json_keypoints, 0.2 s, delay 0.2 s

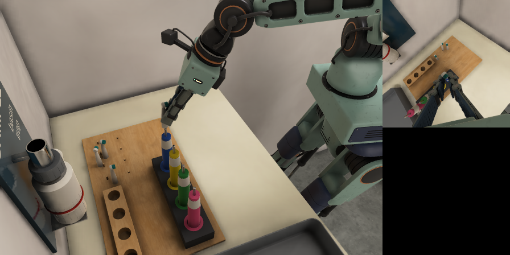R 552 147 239, 43 -11 -90, -23 -97 1, 12. Base. Camera 557 667 721, -7 -70 -71, -99 10 0
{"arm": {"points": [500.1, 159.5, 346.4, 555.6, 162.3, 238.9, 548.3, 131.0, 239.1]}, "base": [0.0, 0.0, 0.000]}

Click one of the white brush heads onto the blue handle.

{"arm": {"points": [501.0, 160.3, 344.4, 554.3, 156.9, 236.5, 549.5, 137.4, 236.6]}}
